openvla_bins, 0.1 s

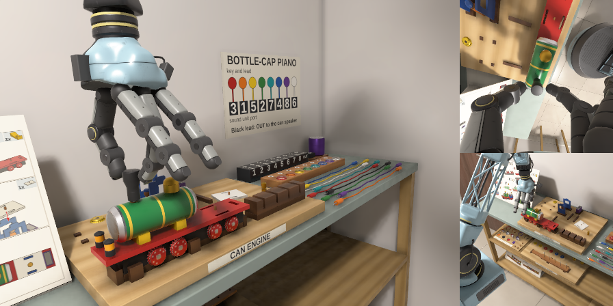R -143 19 449, 5 98 18, 83 6 -55, 38, tips 0 -33 176, 30 124 157, 0 29 178, -30 124 157. Camera 280, -6 -98 -19

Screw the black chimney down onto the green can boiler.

127 128 128 128 122 129 64 128 128 128 128 128 128 128 128 128 128 128 128
